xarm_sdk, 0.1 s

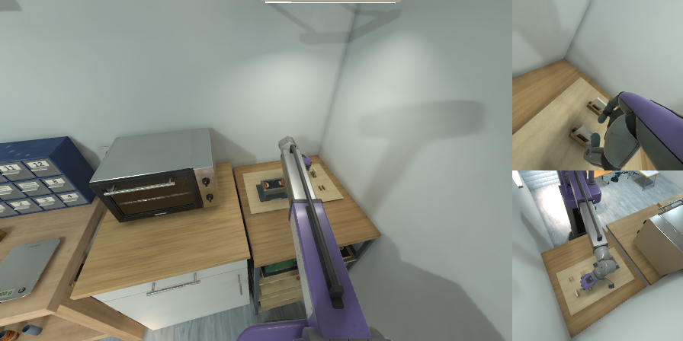R 836 -161 71, 0 0 -100, 11 -99 0, 6, tips 18 30 104, 18 66 105, 6 36 87, -8 31 78, -18 32 70. Base. Camera 41 164 787, 75 -6 -66, -8 -100 0
arm.set_servo_cartesian([835.9, -160.9, 71.1, 179.8, 0.1, 6.5])
arm.set_gripper_position(54)
arm.move_thumb(17.8, 30.0, 104.2)
arm.move_index(18.1, 65.9, 105.4)
arm.move_middle(6.1, 36.0, 86.8)
arm.move_ring(-8.5, 31.4, 78.2)
arm.move_little(-18.3, 32.1, 70.2)
base.move(0.0, 0.0, 0.0)

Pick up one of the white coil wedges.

arm.set_servo_cartesian([836.0, -160.4, 53.8, 179.8, 0.1, 6.5])
arm.set_gripper_position(52)
arm.move_thumb(17.8, 30.1, 104.2)
arm.move_index(18.0, 65.8, 105.4)
arm.move_middle(5.8, 36.4, 86.4)
arm.move_ring(-9.2, 30.9, 78.1)
arm.move_little(-18.2, 32.3, 70.7)
base.move(0.3, 0.0, 0.0)
